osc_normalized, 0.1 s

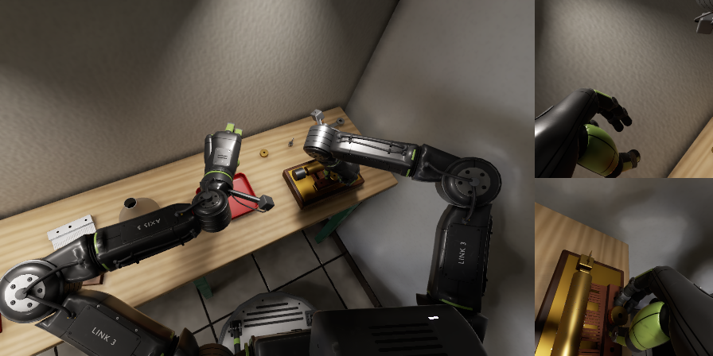R 485 -149 90, 1 1 -100, -3 -100 -1, 23, tips 15 26 125, 24 65 126, 6 63 126, -10 41 66, -21 39 59. L 518 150 216, 64 -9 -76, -74 17 -65, 33, tips 15 -23 125, 23 -70 125, 6 -71 125, -10 -40 66, -22 -39 60. Base. Camera 111 175 799, 47 -15 -87, -12 -99 10

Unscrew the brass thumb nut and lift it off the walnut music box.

[0.000, 0.000, 0.000, -0.007, 0.000, 0.198, 0.86, 0.003, 0.035, -0.009, -0.003, -0.014, -0.001, 0.000, -0.014, -0.002, 0.000, 0.000, -0.008, 0.001, -0.001, -0.008, 0.000, 0.000, 0.000, 0.000, 0.000, 0.000, 0.32, 0.000, 0.000, 0.000, 0.000, 0.000, 0.000, 0.000, 0.000, 0.000, 0.000, 0.000, 0.000, 0.000, 0.000, 0.000, 0.000, 0.000, 0.000]
